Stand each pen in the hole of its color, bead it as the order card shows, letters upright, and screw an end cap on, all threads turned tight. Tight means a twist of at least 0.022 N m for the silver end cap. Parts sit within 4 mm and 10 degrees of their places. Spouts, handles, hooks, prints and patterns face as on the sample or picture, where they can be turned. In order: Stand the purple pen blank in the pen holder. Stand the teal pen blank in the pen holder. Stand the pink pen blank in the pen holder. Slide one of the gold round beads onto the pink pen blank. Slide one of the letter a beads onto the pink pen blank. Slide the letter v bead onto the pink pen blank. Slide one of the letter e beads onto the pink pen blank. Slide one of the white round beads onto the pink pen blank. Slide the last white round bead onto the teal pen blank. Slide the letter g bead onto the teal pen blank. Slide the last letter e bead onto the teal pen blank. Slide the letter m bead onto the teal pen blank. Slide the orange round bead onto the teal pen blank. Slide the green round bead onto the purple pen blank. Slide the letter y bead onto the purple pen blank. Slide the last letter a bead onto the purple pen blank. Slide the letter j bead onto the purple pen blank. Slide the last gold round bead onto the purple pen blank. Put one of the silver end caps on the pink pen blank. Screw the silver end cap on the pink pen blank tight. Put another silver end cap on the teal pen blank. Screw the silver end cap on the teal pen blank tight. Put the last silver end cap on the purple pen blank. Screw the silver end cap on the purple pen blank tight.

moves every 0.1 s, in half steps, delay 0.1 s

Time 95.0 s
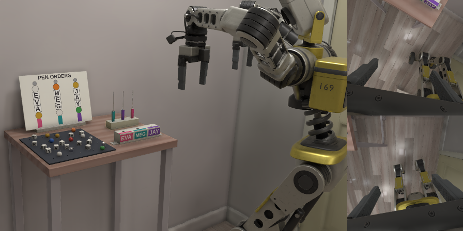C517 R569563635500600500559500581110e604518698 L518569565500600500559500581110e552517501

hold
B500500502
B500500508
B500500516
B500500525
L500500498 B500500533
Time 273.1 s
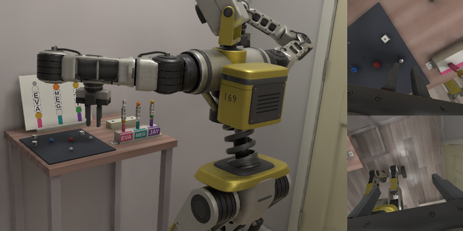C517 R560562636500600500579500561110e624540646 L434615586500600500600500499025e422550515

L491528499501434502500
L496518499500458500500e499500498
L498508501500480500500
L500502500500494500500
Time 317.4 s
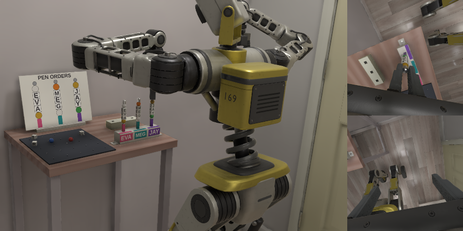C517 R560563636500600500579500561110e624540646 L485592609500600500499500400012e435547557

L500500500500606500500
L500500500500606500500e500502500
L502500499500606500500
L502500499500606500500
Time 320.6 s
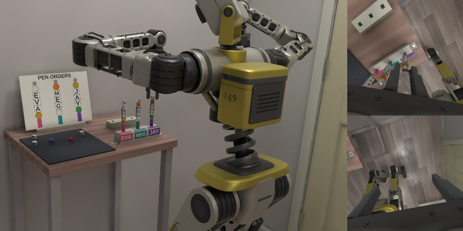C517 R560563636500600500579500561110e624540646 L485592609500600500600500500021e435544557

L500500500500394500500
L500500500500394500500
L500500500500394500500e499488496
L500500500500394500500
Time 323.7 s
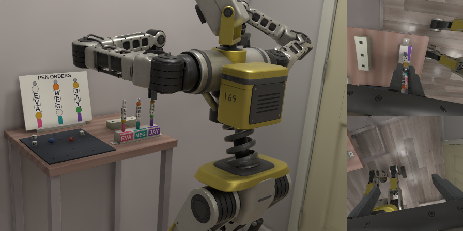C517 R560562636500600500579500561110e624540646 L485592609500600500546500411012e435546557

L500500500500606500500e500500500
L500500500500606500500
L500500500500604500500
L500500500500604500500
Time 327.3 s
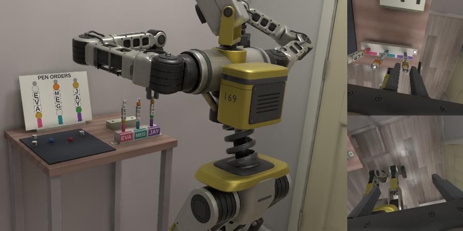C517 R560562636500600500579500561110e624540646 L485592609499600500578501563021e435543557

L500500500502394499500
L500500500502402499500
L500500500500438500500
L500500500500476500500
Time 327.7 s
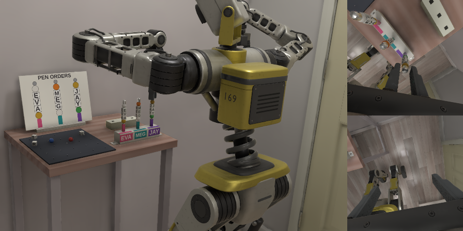C517 R560562636500600500579500561110e624540646 L485592609500600500513500599021e435541557

hold
L500500500500500500488
hold
hold
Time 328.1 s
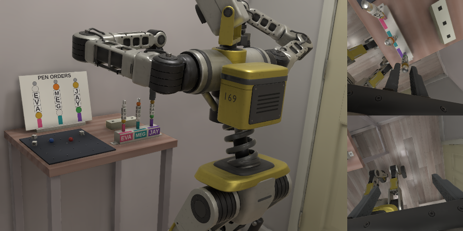C517 R560562636500600500579500561110e624540646 L485592609500600500502500600017e435541557

hold
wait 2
L500500500500544500500
L500500500500588500500e500502500
L500500500500604500500
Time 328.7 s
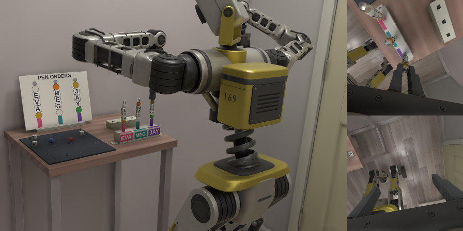C517 R560563636500600500579500561110e624540646 L485592609500600500514500599012e435542557

L500500500500604500500
L500500500500606500500
L500500500500606500500
L500500500500606500500e501506502
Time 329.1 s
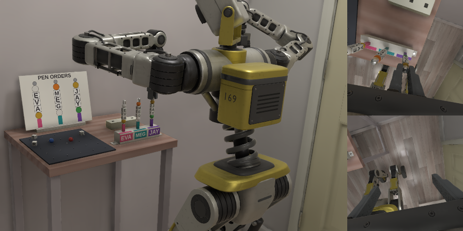C517 R560562636500600500579500561110e624540646 L485592609500600500579500561012e435543557

L500500500500606500500
L500500500500606500500
L500500500500604500500
L500500500500604500500e500500500
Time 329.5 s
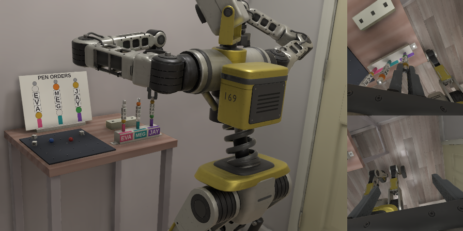C517 R560562636500600500579500561110e624540646 L485592609500600500599500488012e435545557

L500500500501606502500
L500500500501606502500
L500500500500606500500
L500500500500606500500
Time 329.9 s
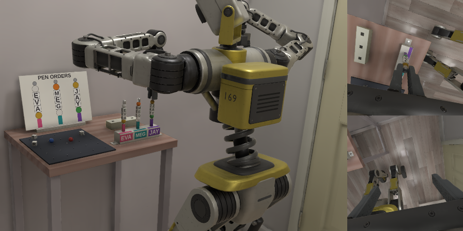C517 R560563636500600500579500561110e624540646 L485592609500600500562501422012e435546557

L500500500500606500500
L500500500500606500500e503500503
L500500500500604500500
L500500500500604500500
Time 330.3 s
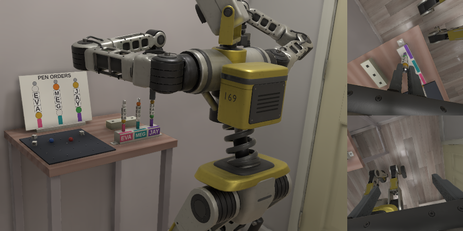C517 R560563636500600500579500561110e624540646 L485592609500600500489500401012e435547557

L500500500500606500500
L500500500500606500500
L500500500500606500500e500498500
L500500500500606500500
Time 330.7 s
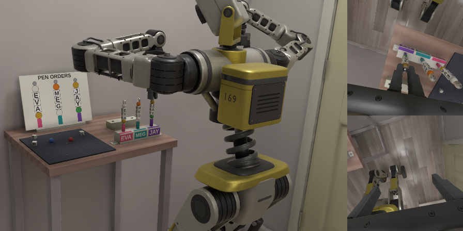C517 R560562636500600500579500561110e624540646 L485592609500600500423500436012e435549558

L500500500500606500500
L502500499500606500500
L500500500500598500500
L500500500500564500500
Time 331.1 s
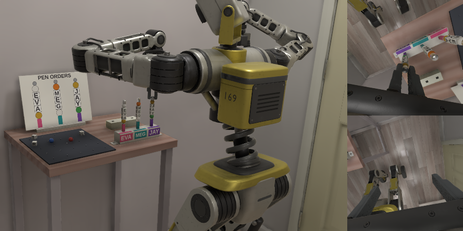C517 R560563636500600500579500561110e624540646 L485592609500600500400500509012e435549558

hold
hold
hold
L500500500500492500500
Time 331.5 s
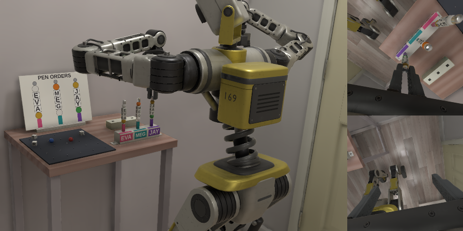C517 R560563636500600500579500561110e624540646 L485592609500600500407500536012e435550558

L500500500500484500513
L500500500500488500500
hold
hold
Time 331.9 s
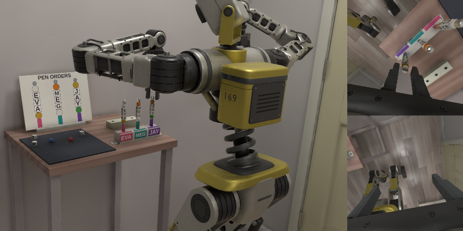C517 R560562636500600500579500561110e624540646 L485592609500600500404500529025e435550558

L500496500
L500480500
L500460500500500500540
L499436503500500500540e504446499
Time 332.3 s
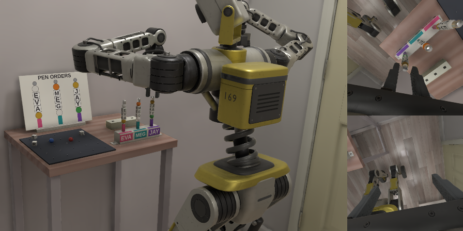C517 R560562636500600500579500561110e624540646 L485589609500600500404500529025e435549558

L496420506500500500540e508426498
L492412509500500500540e510432497
L491416511500500500540e513434496
L491432511500500500518e513446496
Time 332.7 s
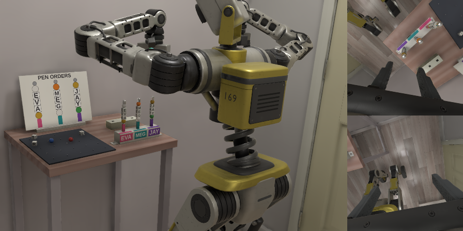C517 R560562636500600500579500561110e624540646 L483572610500600500404500529065e437537558

L494452508e510468497
L497476505e506484500
Le502494499
L498500501
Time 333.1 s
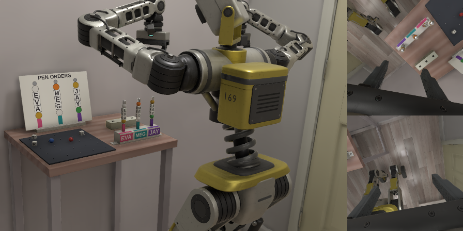C517 R560562636500600500579500561110e624540646 L482564612500600500404500529069e439528557

hold
hold
hold
hold
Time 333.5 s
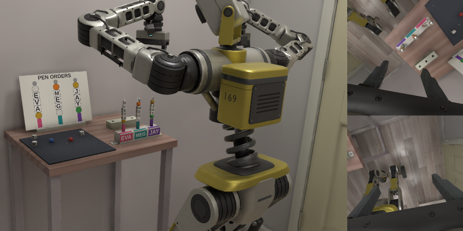C517 R560562636500600500579500561110e624540646 L482564612500600500404500529069e439528557

hold
hold
hold
hold
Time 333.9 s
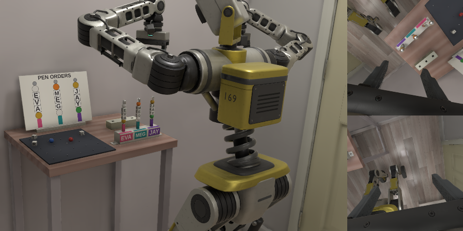C517 R560563636500600500579500561110e624540646 L482564612500600500404500529069e439528557

done
